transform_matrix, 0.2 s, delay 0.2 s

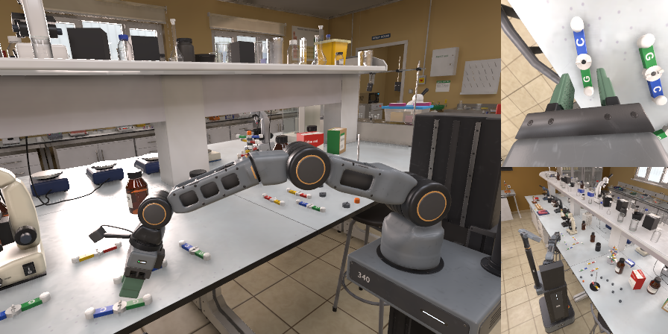R 703 -284 957, 40 -12 -91, -28 -96 0, 40. Base. Camera 774 338 1369, -53 -81 -26, -83 56 -5
matrix: 0.872 -0.275 0.405 0.703 -0.250 -0.961 -0.115 -0.284 0.421 -0.001 -0.907 0.957; gripper: 0.040
base: 0.000 0.000 0.000

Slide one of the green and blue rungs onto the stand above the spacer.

matrix: 0.872 -0.274 0.405 0.703 -0.249 -0.962 -0.115 -0.284 0.421 -0.001 -0.907 0.954
